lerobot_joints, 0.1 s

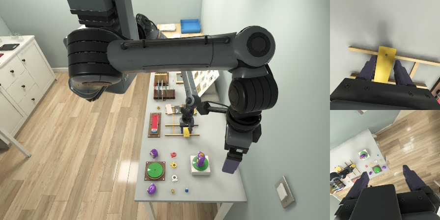R joints 142 32 -144 76 -83 45 116, 541 -374 659, 0 0 -100, 0 -100 0, 94. L joints 43 27 -96 78 -50 -34 -124, 336 145 27, 0 1 -100, -97 -26 0, 50. Torso joints 742. Base. Camera 468 -675 1109, -23 66 -72, 96 28 -5
{"right_j1.pos": 141.9, "right_j2.pos": 31.6, "right_j3.pos": -143.5, "right_j4.pos": 76.1, "right_j5.pos": -83.3, "right_j6.pos": 45.3, "right_j7.pos": 116.3, "right_grip.pos": 100, "left_j1.pos": 42.6, "left_j2.pos": 27.5, "left_j3.pos": -96.5, "left_j4.pos": 78.4, "left_j5.pos": -50.0, "left_j6.pos": -34.1, "left_j7.pos": -124.0, "left_grip.pos": 54, "t1.pos": 741.8, "forward.pos": 0.0, "left.pos": 0.0, "turn_left.pos": 0.0}

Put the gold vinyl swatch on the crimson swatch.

{"right_j1.pos": 141.9, "right_j2.pos": 31.6, "right_j3.pos": -143.5, "right_j4.pos": 76.1, "right_j5.pos": -83.3, "right_j6.pos": 45.3, "right_j7.pos": 116.3, "right_grip.pos": 100, "left_j1.pos": 42.6, "left_j2.pos": 27.2, "left_j3.pos": -96.8, "left_j4.pos": 77.9, "left_j5.pos": -49.6, "left_j6.pos": -33.9, "left_j7.pos": -124.7, "left_grip.pos": 41, "t1.pos": 741.8, "forward.pos": -0.1, "left.pos": -0.2, "turn_left.pos": 0.0}
